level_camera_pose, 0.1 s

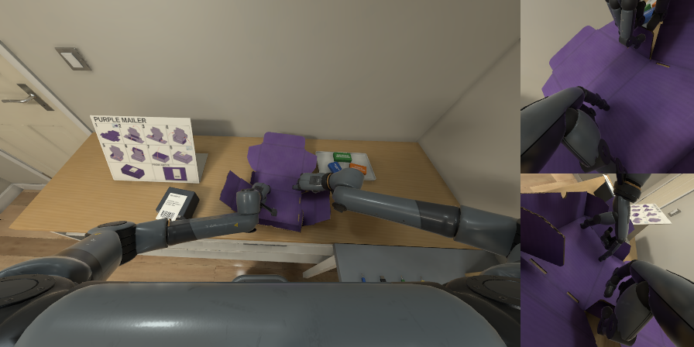R 189 647 380, 5 93 36, -97 -4 25, 5, tips 17 31 108, 25 61 108, 6 43 72, -13 40 65. L 13 696 347, 1 100 1, -32 1 -95, 63, tips 14 9 122, 28 -99 125, 6 -44 74, -13 -41 65. Base. Head 0 55. Camera 711, 0 82 58, 100 0 0
R547662345505593536403496525005t500500500i500500500m500500500r500500500 L503674337501600501468501405063t500500500i500500500m500500500r500500500 B500500500 E500500

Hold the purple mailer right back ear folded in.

R549663349507593537403497525005m500500502r500500501 L502679337498600498470498405048t503495502i500502500r500500499
